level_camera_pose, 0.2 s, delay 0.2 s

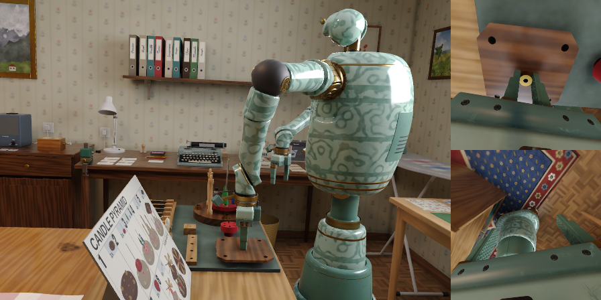R 277 397 1726, -1 100 0, 62 1 78, 110. L 75 436 1037, 1 100 0, 7 0 100, 21. Base. Camera 483, 1 15 99, 100 -5 0
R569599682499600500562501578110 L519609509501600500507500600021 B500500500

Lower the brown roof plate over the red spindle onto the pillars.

L519607509501600500507500600000
